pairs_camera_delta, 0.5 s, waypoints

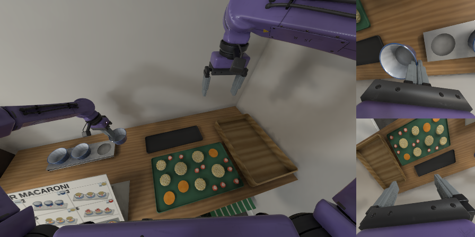R 144 -97 417, 0 65 76, -100 3 -3, 94. L -385 92 683, 19 66 72, -97 1 25, 5. Base. Head -2 49. Camera 1531, 0 -65 -76

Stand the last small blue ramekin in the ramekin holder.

R: position x=+0 y=+0 z=+0 | L: position x=-113 y=+26 z=-2 rotation rx=+0.0 ry=+3.6 rz=+4.5 grip=-5 | base forward=+0 left=+0 turn_left=+0.0
